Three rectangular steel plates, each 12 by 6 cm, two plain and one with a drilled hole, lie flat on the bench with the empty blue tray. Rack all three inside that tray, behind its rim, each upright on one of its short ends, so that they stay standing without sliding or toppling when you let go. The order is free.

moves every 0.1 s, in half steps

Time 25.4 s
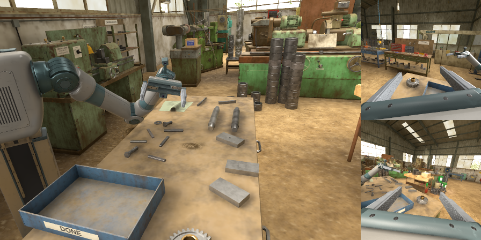C524 R401560310589507544544502410128e288605325 L484562432502507400403477496128e432614539

R497498500 L497498500
R497494500 L497494500
R497484500e503486500 L497484500e503486500
R496470502e502472501 L496468502e501472498
R496454502e502456501 L496452502e501454498
R496440502e501444498 L496440502e504444501
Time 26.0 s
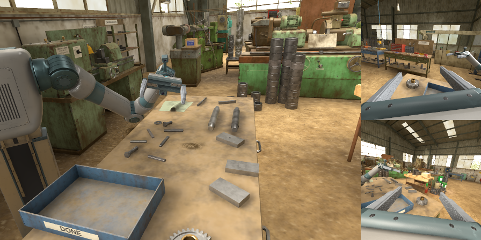C524 R401557310589507544544502410128e288601325 L484558432502507400403477496128e432610539

R496434502e502440497 L497434500e507438501
R497432500e502438497 L497432500e507438501
R497438500e501440498 L497436500e506440499
R497440500e501442498 L497440500e503442500
R496444502e500444500 L496442502e501444498
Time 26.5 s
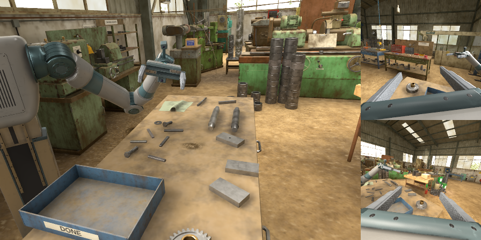C524 R401544310589507544544502410128e288589324 L484546432502507400403477496128e433598539

R496440502e503442500 L496440502e503442500
R496442502e503444500 L496442502e501444498
R497444500e503444500 L497444500e501444498
R497442500e503444500 L497442500e501444498
R497444500e502444501 L497442500e501444498
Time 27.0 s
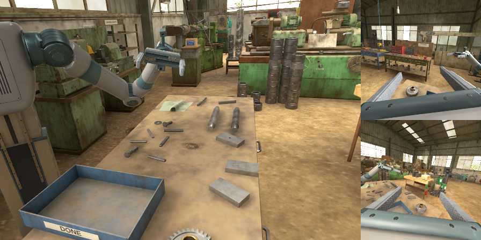C524 R401532310589507544544502410128e288578324 L484534432502507400403477496128e433587539

R496442502e502444501 L496442502e501444498
R496450502e500448503 L496448502e498448499
R496460502e499456504 L496460502e494456498
R497476500 L497476500e496472499
hold
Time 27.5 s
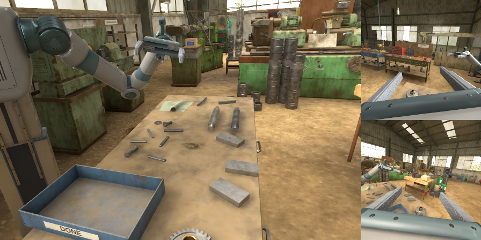C524 R401523310589507544544502410128e288568325 L484525432502507400403477496128e432577539

hold
hold
hold
hold
L505518497509498502464
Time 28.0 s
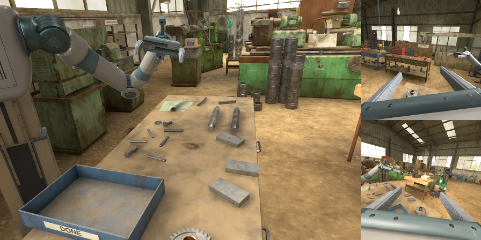C524 R401523310589507544544502410128e288568325 L484525432502507400403477496128e432576539

L516540490518494504500
R496498502 L530570481528492507500
L541590477532490508500
L549606473535490507500
L555614469536488506500
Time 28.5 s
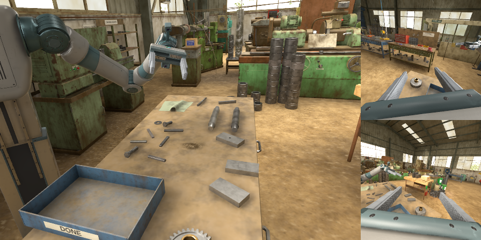C524 R401523310589507544544502410128e288568325 L491541428507526404404474486092e435571542

L558616469535486504500
L558618469535484504500
L558618472533484506500
L558616472533484506500
L558616472535482504500
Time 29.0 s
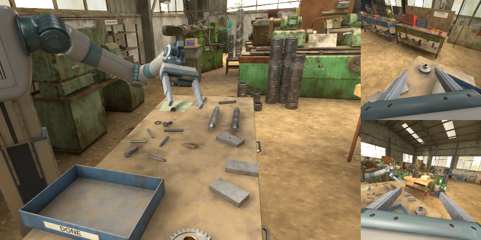C524 R401523310589507544544502410128e288568325 L504566421514549414408475471092e443564542

L558616472535482504500e560456479
L558616475533480503500e562456473
L558616475533480503500e564462464
L558616475532480502500
L557614473533480500500
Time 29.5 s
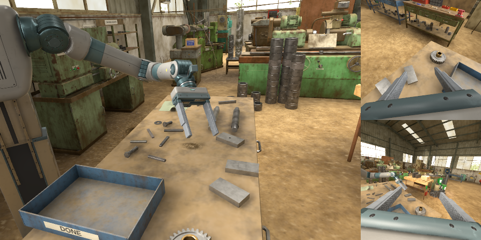C524 R401523310589507544544502410128e288568325 L516590415523567430413481454092e455557536

L557614473533478500500
L554612474531478499500
L553608475531476499500
L546600477530478498500
L536582483528478497500
